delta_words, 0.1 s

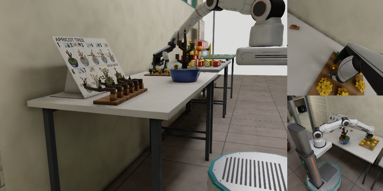R 119 162 1850, -5 98 -17, -95 1 32, 22, tips 21 37 177, 21 98 178, 9 62 105, -14 57 94, -30 55 85. Base. Camera 945, 0 19 98, 100 2 0

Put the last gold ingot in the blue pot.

R down 3 tipaway 0 close 6t500503500i500496500m500500500r500500500l500500500 B500500500
